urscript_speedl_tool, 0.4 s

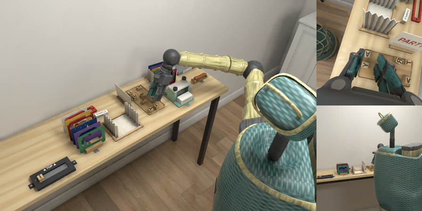R 42 1072 1241, -32 91 -25, -62 0 78, 37. Base. Camera 1179, 4 68 73, 100 -6 0

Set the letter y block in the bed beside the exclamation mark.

speedl(in_tool([-0.051, 0.000, 0.078, 0.03, -0.01, -0.05]), a=5)
rq_move(170)
set_base([0.000, 0.000, 0.000])
